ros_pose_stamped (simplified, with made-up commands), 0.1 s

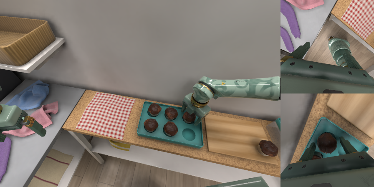R 423 -306 42, 0 1 -100, -91 -41 0, 80. L 342 330 225, 0 0 -100, 0 -100 0, 110. Base. Head -8 50. Camera 125 -11 623, 64 -9 -77, -15 -99 0
right_pose: {position: {x: 0.4226, y: -0.3060, z: 0.0425}, orientation: {x: -0.841, y: 0.541, z: 0.001, w: 0.003}}
right_gripper: {position: 0.0801}
left_pose: {position: {x: 0.3419, y: 0.3302, z: 0.2252}, orientation: {x: -1.000, y: -0.001, z: 0.000, w: 0.000}}
left_gripper: {position: 0.1100}
base: {forward: 0.0000, left: 0.0000, turn_left: 0.000}
head: {pan: -0.146, tilt: 0.872}

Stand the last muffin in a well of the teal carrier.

right_pose: {position: {x: 0.4218, y: -0.3060, z: 0.0427}, orientation: {x: -0.841, y: 0.541, z: 0.000, w: 0.004}}
left_pose: {position: {x: 0.3419, y: 0.3304, z: 0.2251}, orientation: {x: -1.000, y: -0.001, z: 0.000, w: 0.000}}
base: {forward: 0.0001, left: 0.0001, turn_left: 0.000}
